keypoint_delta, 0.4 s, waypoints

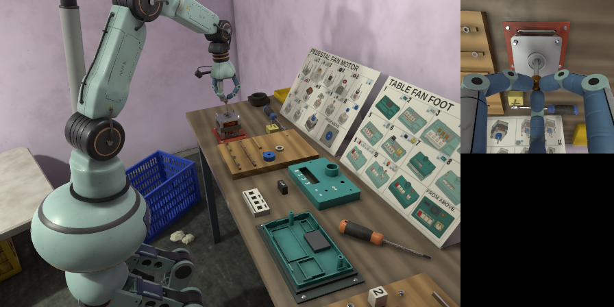R -63 483 1248, 0 100 0, 23 0 97, 10, tips 0 -14 133, 10 5 133, -11 7 133. Base. Camera 633, -5 50 87, 100 9 0

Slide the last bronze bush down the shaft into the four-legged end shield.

R500510500502500509498501490t500505497i493495495m509496494 B500500500
